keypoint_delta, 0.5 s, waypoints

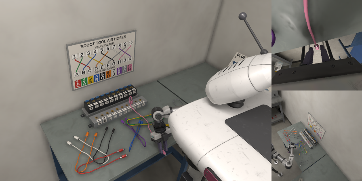R 217 1011 808, 23 91 -34, 84 0 55, 24. Base. Camera 1025, 3 60 80, 100 -6 0

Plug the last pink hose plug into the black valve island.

R499508501522499512482499485 B500500500
